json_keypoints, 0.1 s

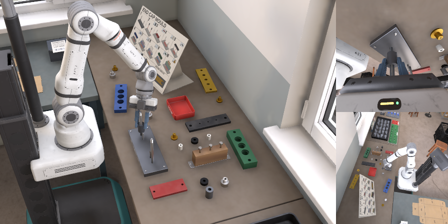R 343 -69 816, -24 -42 -88, 87 -49 -1, 28. Base. Camera 69 -1370 2015, 22 73 -65, 96 -29 0
{"arm": {"points": [372.4, -19.4, 921.0, 322.3, -57.4, 816.0, 364.4, -81.1, 815.6]}, "base": [0.0, 0.0, 0.000]}

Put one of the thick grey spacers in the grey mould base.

{"arm": {"points": [371.6, -19.1, 899.0, 334.6, -64.3, 793.6, 352.1, -74.2, 793.6]}, "base": [0.1, 0.0, 0.000]}
